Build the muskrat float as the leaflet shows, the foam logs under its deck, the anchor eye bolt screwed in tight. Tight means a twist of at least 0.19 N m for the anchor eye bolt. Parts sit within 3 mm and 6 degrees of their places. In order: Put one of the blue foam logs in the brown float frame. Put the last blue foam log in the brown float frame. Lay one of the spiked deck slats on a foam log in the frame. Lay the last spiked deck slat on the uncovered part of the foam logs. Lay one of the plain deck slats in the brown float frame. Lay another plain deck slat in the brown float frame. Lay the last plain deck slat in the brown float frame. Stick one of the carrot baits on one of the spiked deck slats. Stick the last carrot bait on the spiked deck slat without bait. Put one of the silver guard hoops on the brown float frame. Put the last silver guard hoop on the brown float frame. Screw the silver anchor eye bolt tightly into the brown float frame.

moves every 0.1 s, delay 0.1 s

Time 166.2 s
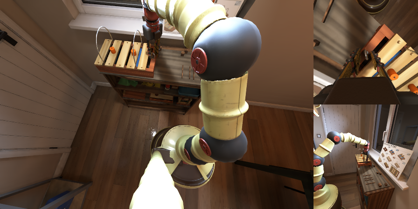C570 R496627385500600500415500447040e532538288

hold
R500498499500496500500
R500498499500478500500
R501498499500458501500
R501498499500447501500
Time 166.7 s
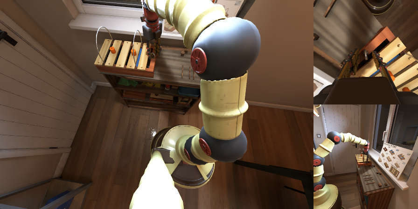C570 R496627385500600500427500431045e532538288

R501498499500445500500
R501498499501445500500
R501498498501444500500
R501498498500444500500
R501498499500444500500
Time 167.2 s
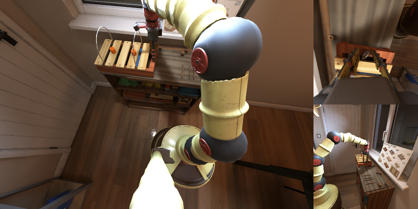C570 R496627385500600500525500403045e532538288

R501499500500445500500
R501499499500445500500
R501498498500445500500
R501498498500444500500
R501498499500444501500
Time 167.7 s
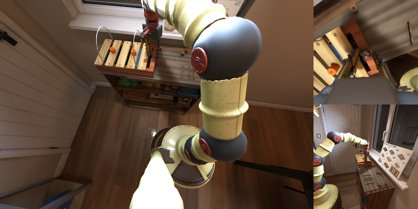C570 R496627385500600500590500457045e532538288

R501498499500448500500
R501498499500467500500
R501498499500486500500
hold
R501498499500500500460
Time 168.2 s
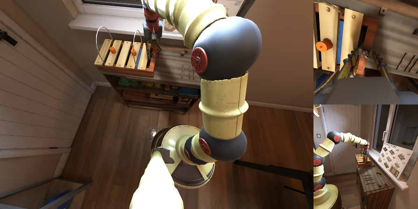C570 R496627385500600500599500515045e532538288

R501498499500501500460
R501498499500501500460
hold
R501499498500500500460
hold
hold
